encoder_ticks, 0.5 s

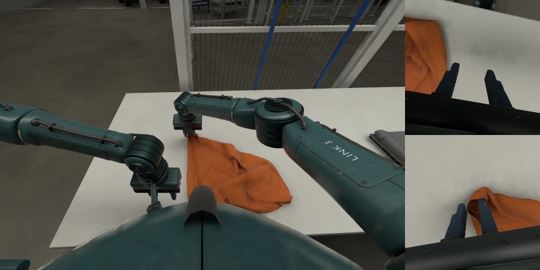R joints 77 -10 -106 40 81 -63 -124, 582 57 840, 23 1 -97, 0 -100 -1, 22. L joints 86 37 -109 133 73 -77 98, 284 111 901, 0 0 -100, 0 100 0, 44. Torso joints 434. Base. Head 0 48. Camera 108 0 1360, 67 0 -74, 0 -100 0
2925,1933,842,2506,2969,1327,640,22,3022,2471,809,3559,2874,1174,3163,44,434,0,0,2048,2047,2595

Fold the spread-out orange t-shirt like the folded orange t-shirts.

2940,1941,853,2524,2977,1303,652,38,3022,2471,809,3559,2874,1174,3163,44,434,0,0,2048,2046,2595
